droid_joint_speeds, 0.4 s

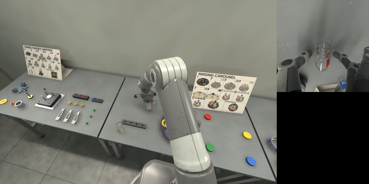R joints -30 49 -3 95 -30 36 23, 629 241 35, 21 -13 -97, 95 26 17, 68, tips 0 -46 175, 30 125 157, 0 45 178, -30 123 159. Torso joints 748. Base. Camera 16 176 855, 64 17 -75, 25 -97 0

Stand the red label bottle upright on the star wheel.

[-0.80, 0.48, -0.57, -0.52, -0.44, 0.90, 0.33, 0.55, 0.000, 0.000, 0.000, 0.000, 0.000, 0.000, 0.000, 0.000, 0.000, 0.000, 0.000, 0.000, 0.000, 0.000, 0.000, 0.000]
